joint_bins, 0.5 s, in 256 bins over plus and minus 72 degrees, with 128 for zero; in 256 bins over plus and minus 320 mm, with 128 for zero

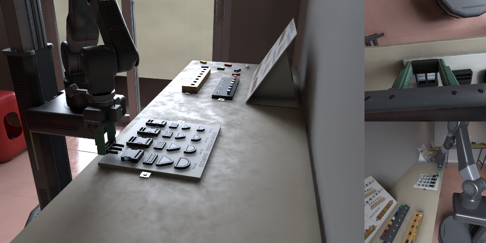R joints 46 38 95 1 47 -45, 331 -369 37, 0 1 -100, 2 100 1, 47. Torso joints 395. Base. Camera 722 -1076 457, -23 88 -41, 97 25 0

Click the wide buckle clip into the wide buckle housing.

128 129 128 128 126 128 84 128 128 128 128
